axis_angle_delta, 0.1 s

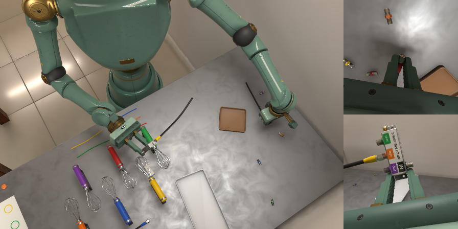R 529 14 226, 79 61 4, 60 -78 19, 25. L 447 538 47, -1 0 -100, 23 -97 0, 12. Base. Camera 896 43 1337, -40 7 -92, 19 98 0

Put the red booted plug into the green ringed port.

right position: 0.1 0.0 0.0; rotation: 0.66 -0.72 0.21 4.8; gripper: 0.0
left position: 1.1 -4.3 3.6; rotation: -0.55 0.03 -0.83 8.4; gripper: 0.0
base: 0.0 0.0 0.0
